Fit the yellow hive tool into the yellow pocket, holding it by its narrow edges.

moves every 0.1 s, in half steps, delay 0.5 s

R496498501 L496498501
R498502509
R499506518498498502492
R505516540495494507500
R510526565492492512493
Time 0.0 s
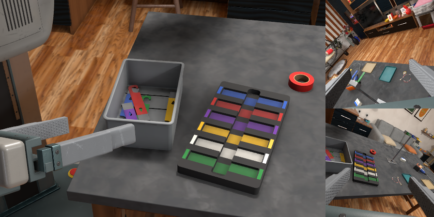C538 R477611381567532567574462444128e373645363 L554571483559534426421543457128e541603591

R517538592489488516500
R521546610487488519492
R521550622488486521500
R521552624488486521493
R522552626486484521500
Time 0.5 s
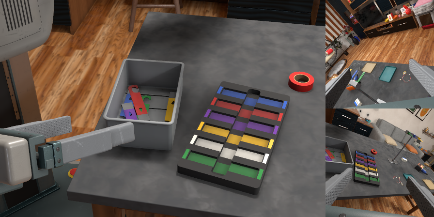C538 R477613384565534567575463446113e375646363 L554571483559534426421543457128e541603592

R521552624486484521492
R522552626486484521500
R520552627486484521493
R521552624486484521500
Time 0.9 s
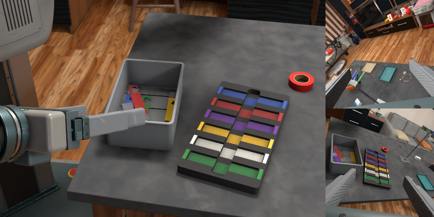C538 R480619399558544569582467453105e379646364 L554571483559534426421543457128e541603592

R521552624486484521493
R521550624486486521500e594492543
R521552624486486523492e595496551
R519550625486486521500
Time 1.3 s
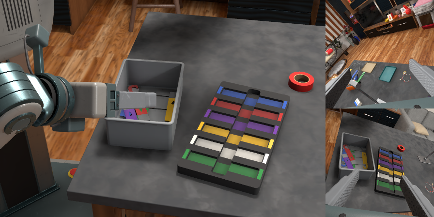C538 R485629422544557569590475464083e392645368 L554571483559534426421543457128e541603592

R521550622486486521494
R518548617488486521500
R516544609487486519500
R513536591491488516500
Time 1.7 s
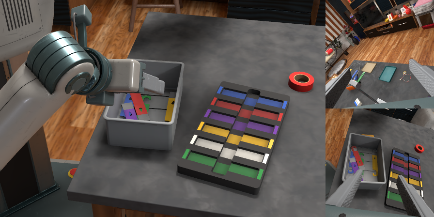C538 R488637440532566568595483472076e403644372 L554571483559534426421543457128e541603592

R511524567492492510500
R505514540495496507500
R500506520496498503497
R497502507500500500497
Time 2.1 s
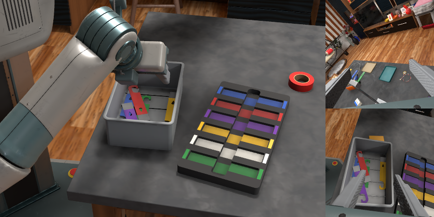C538 R492646462516575564598494482062e422642384 L554571483559534426421543457128e540603592

hold
hold
R498498500500500500500
hold
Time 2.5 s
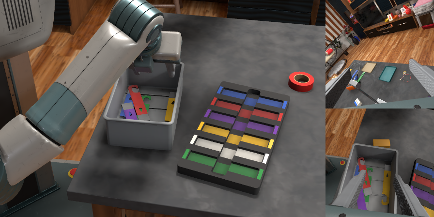C538 R494651473508579561599500487062e429640390 L554571483558534426421543457128e540602592

hold
hold
hold
hold
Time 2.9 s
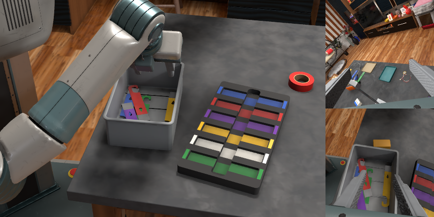C538 R494651474508579561599500487059e429640390 L554571483558534426421543457128e540602592

R496496501
R494496501
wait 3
R498498500500500500460
R500504502496500501460
R503514504490500500460
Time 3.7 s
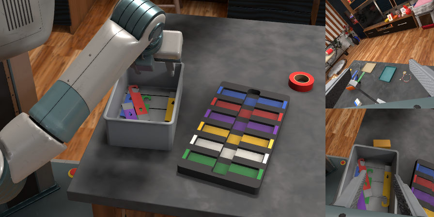C538 R494651474508579561599500487059e429640390 L554571483558534426421543457128e540602592

R507530505478500502481
R514546508468500504500
R518562509458500506500
R522576510454500507500
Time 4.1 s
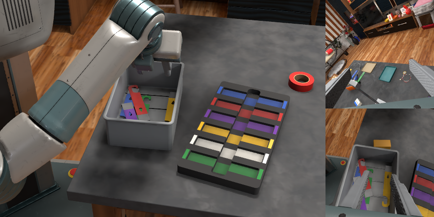C538 R494651474508579561599500487019e429640390 L554571483558534426421543457128e540602592

R522590506458500504500
R521596504468500502500
R516588499478500502500e516520532
R512572498488500500500
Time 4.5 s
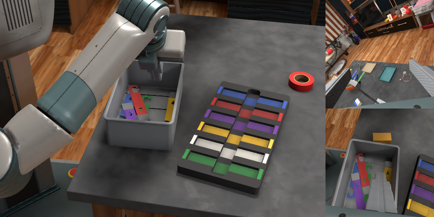C538 R496656475507586551599500487000e432637392 L554571483559534426421543457128e540602592

R506550499
R500534500
hold
R498506500
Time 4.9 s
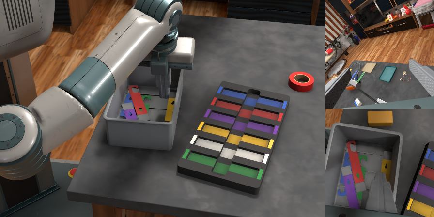C538 R500673476503595530599500487000e439634399 L554571483558534426421543457128e540602592

hold
hold
R490502502
R482502503
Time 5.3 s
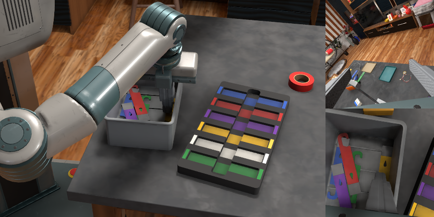C538 R501680476503596528599500487000e439637401 L554571483558534426421543457128e540602592

R472502505
R468500504
R468500504
R472500503
R480496504
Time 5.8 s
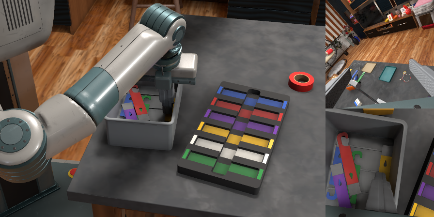C538 R501680476504596528599500487000e439637401 L554571483558534426421543457128e540602592

R490490502500500502510
R498486502500500500509
R505484503500500500516
R507486505
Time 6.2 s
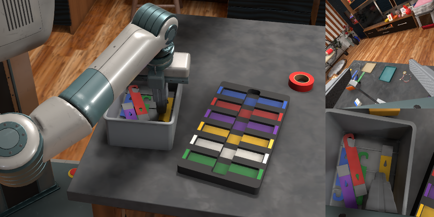C538 R497680476504596528599499487000e437638399 L554571483558534426421543457128e540602592

R509490504500500500523
R507492505
R505494503
hold
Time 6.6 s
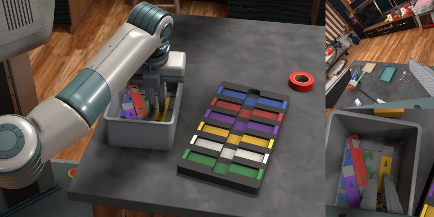C538 R495679476504596528599500487008e437638399 L554571483558534426421543457128e540602592

hold
hold
hold
hold
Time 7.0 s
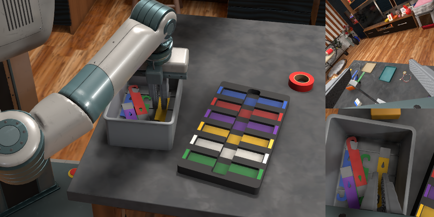C538 R497677477503596528599500487013e439637400 L554571483558534426421543457128e540602592

R500506500498502500500
R500514500498504500500
R500520500
R498520500
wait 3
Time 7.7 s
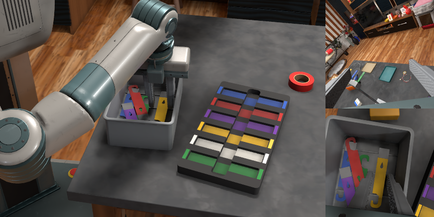C538 R497677477504596527599500487031e439636400 L554571483558534426421543457128e540602592

R498500500500500500469
hold
R498498500
hold
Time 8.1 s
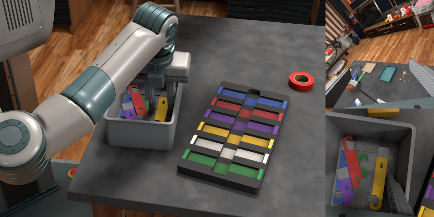C538 R498681477504596527599500486031e438638400 L554571483558534426421543457128e540602592

hold
hold
R496486501
R494468501
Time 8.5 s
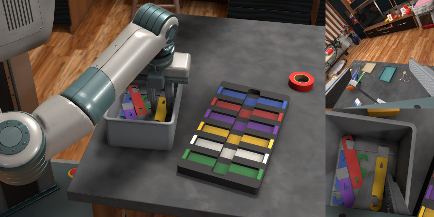C538 R498681477504596527599500485023e438638400 L554571483558534426421543457128e540602592

R494436501500502500500
R496408501500504500500e521424490
R502388498500512500500e522404486
R507384493500520500500e521406490
R518408486500532500500
R529440480500540500500
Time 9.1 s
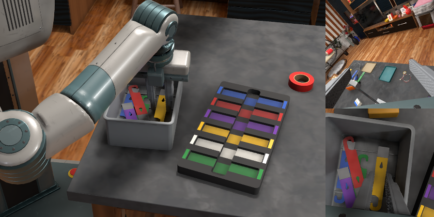C538 R497678477504596527599500485023e439637400 L554571483558534426421543457128e540602592

R536470477500546500500
R540488474500548500500
R542496474500550500500
R542500474500550500500
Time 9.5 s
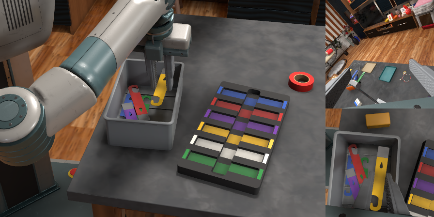C538 R498661477506596526598500478023e442624398 L554571483558534426421543457128e540602592

R542500472500550498500
R542500472500550498500
R542500472500550498500
R542500472500550498500
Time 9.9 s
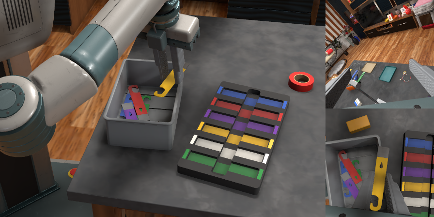C538 R504656473511596524589501454023e442619398 L554571483558534426421543457128e540602592

R540500474500550500500
R540500472500550498500
R540502472500550500500
R540502472498550498500e514500520
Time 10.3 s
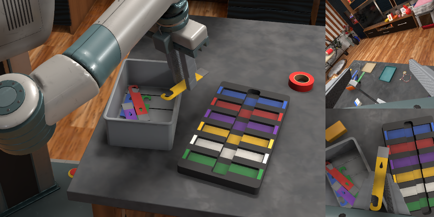C538 R512657469518596520573501431023e443618398 L554571483558534426421543457128e540602592

R540502472498550500500
R540502472498550498500
R538504473500550498500
R536508473500550498500
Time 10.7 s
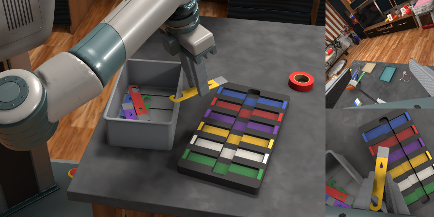C538 R520657463523596513547501412023e444617399 L554571483558534426421543457128e540602592

R536516473500550498500
R534522473500550498500
R532536476500550498500
R528546478500550498500
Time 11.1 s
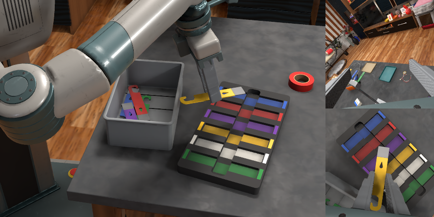C538 R526658459525597506521500402023e446616403 L554571483558534426421543457128e540602592

R525556481500548500500
R520560486500544500500
R514552489498534498500
R509538492498524498500
